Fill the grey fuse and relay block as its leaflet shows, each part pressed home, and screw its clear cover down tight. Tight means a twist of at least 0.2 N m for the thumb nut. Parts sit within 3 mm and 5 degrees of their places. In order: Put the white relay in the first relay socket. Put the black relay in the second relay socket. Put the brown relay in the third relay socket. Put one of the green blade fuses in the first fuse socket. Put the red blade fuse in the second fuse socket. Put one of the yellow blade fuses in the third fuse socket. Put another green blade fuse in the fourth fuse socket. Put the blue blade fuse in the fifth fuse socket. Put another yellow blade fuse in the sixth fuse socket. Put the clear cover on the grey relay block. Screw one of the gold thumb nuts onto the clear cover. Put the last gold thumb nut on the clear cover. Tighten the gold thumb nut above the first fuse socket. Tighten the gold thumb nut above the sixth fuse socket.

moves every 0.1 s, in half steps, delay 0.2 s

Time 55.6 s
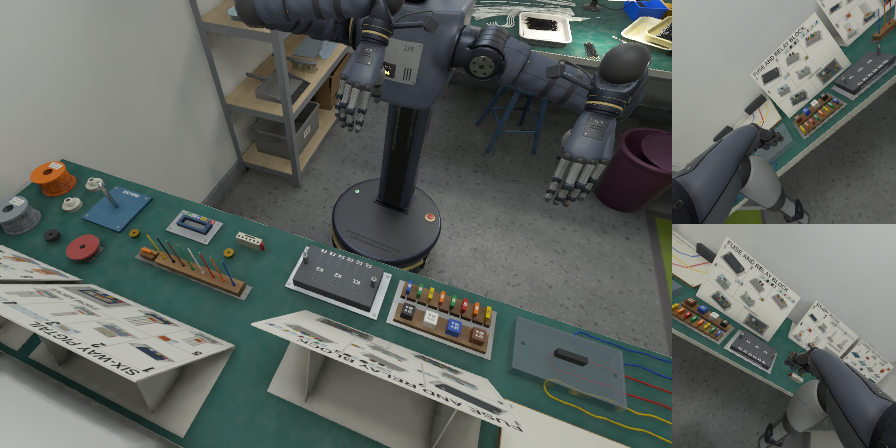C552 R515619422500600500455500411096t515488623i521606624m504606625r487607622l472604602e452583475 L612632383500600500545500589096t515512623i521394624m504394625r487393622l472396602e670632447

hold
B504500501
B515500504
B529500509
B542500512
B551501515
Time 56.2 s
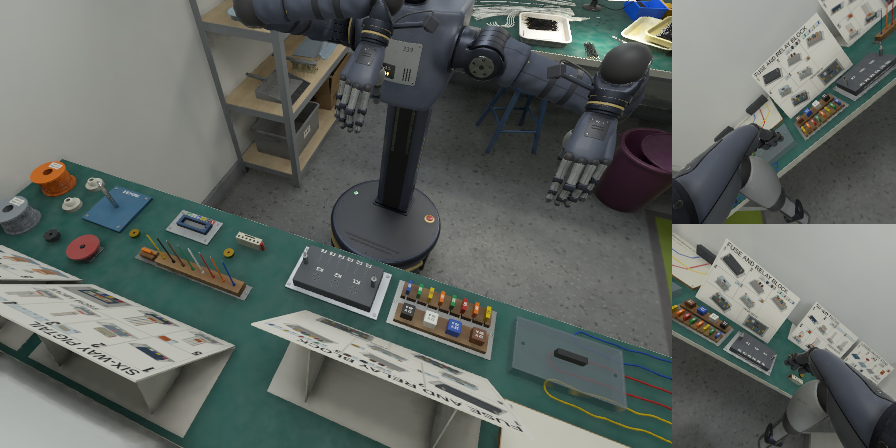C552 R513618415500600500456500410096t515488623i521606624m504606625r487607622l472604602e450583468 L610631377500600500544501590096t515512623i521394624m504394625r487393622l472396602e668632442

B557501517
B559501517
B556501515
B549501514
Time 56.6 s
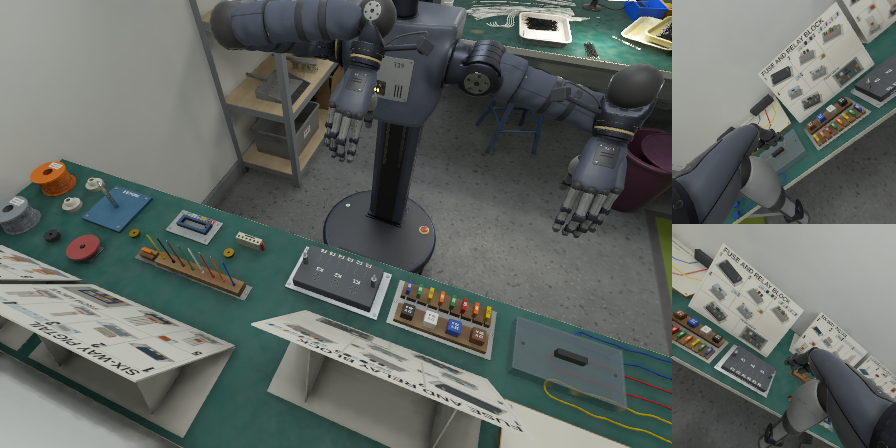C552 R508619392500600500460500408096t515488623i521606624m504606625r487607622l472604602e442583441 L607632359500600500540500592096t515512623i521394624m504394625r487393622l472396602e662632426

B540500511
B527500507
B513500504
hold
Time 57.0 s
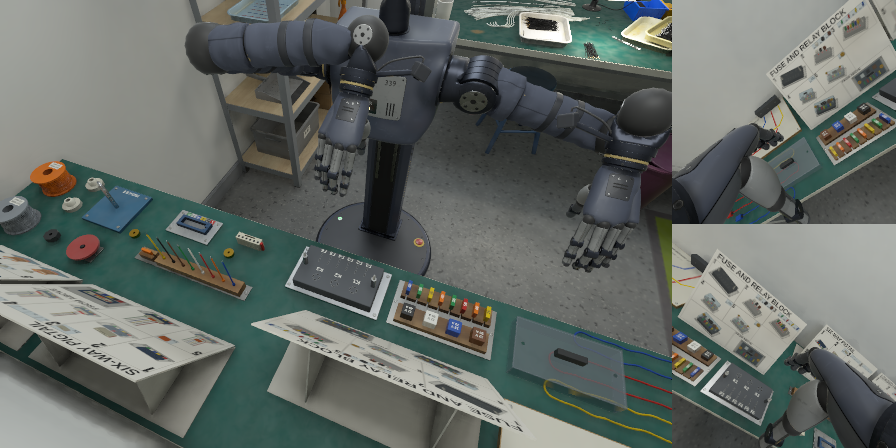C552 R505619374500600501463501407096t515488623i521606624m504606625r487607622l472604602e438583421 L605632344500600501537499593096t515512623i521394624m504394625r487393622l472396602e657632414

hold
hold
hold
hold
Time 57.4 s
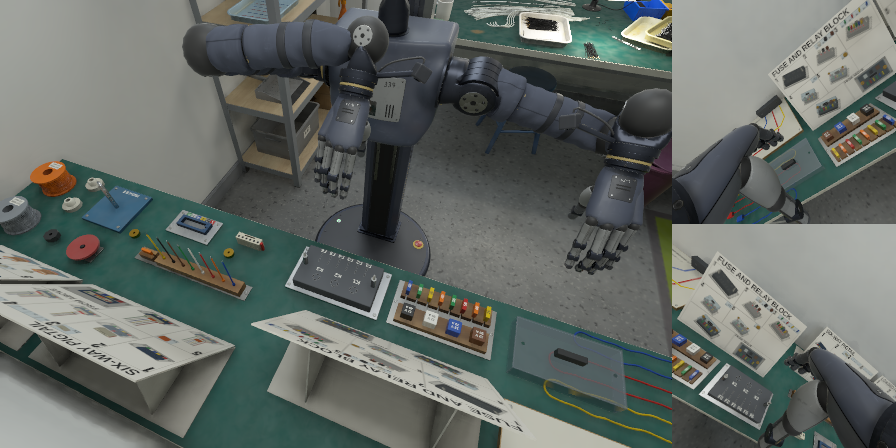C552 R505618375500600500464500407096t515488623i521606624m504606625r487607622l472604602e437583420 L605632345500600500537500593096t515512623i521394624m504394625r487393622l472396602e657632414

hold
hold
hold
hold
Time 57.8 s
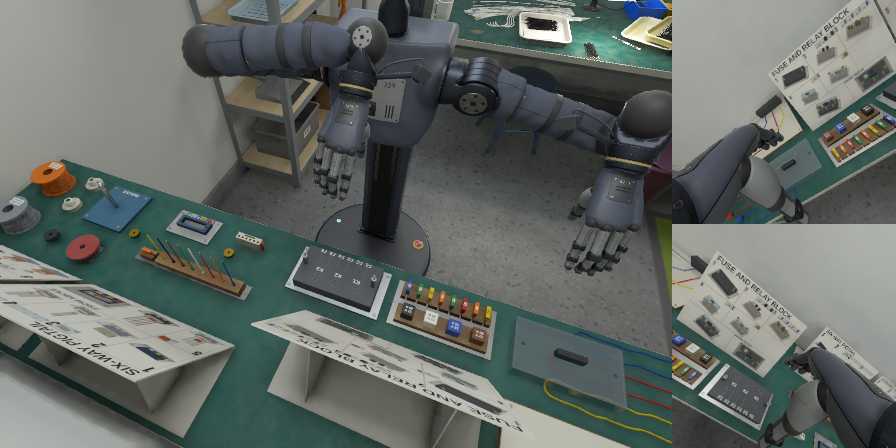C552 R505618374500600500464500407096t515488623i521606624m504606625r487607622l472604602e437583420 L605632344500600500537500593096t515512623i521394624m504394625r487393622l472396602e657632414

hold
Li499500500m500504500
Li498500500m500524497r500516501l500505502
Li496500500m501550480r500543492l502529507
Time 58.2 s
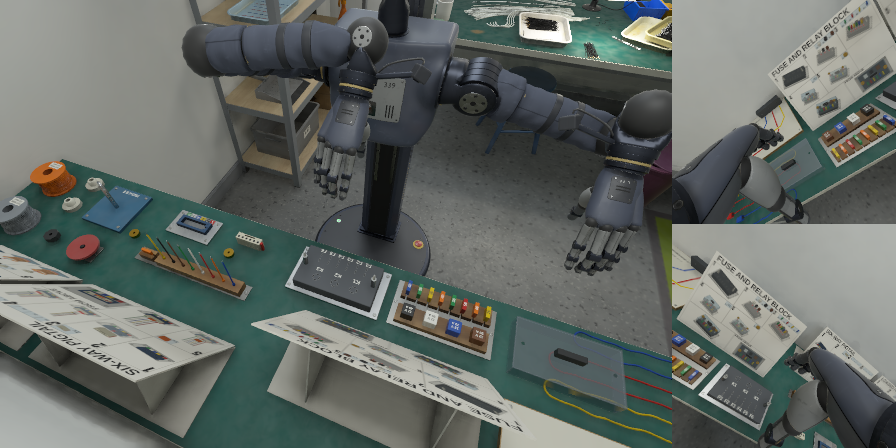C552 R505619374500600500464500407096t515488623i521606624m504606625r487607622l472604602e437583420 L605632344500600500537500593096t515512623i521394624m504397625r487394622l472396602e657632414

Li495500500m502555456r502562465l506558491
Lm502534457r503548448l507558463
Lm501512474l505533455
Lm500503492l501507467
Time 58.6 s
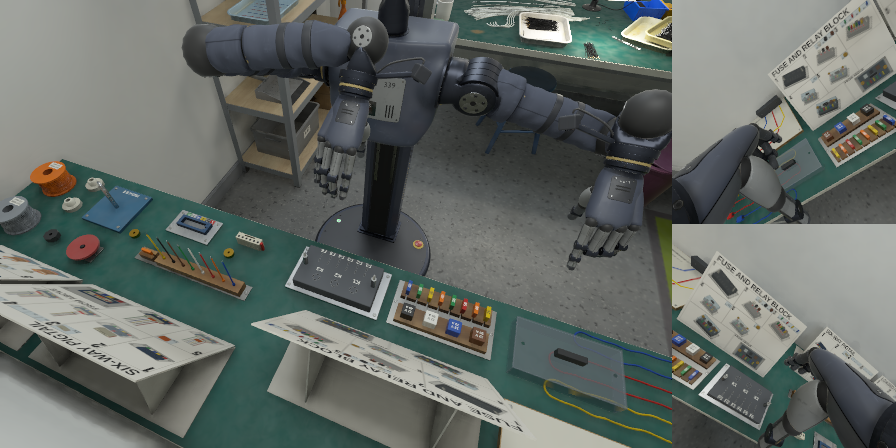C552 R505619374500600500464500407096t515488623i521606624m504606625r487607622l472604602e437583420 L605632344500600500537500593072t515512623i516395624m506454586r489457589l478454594e657632414

Lm500501495l500500489
Lr500499495l500500495
hold
L499506498r500500498
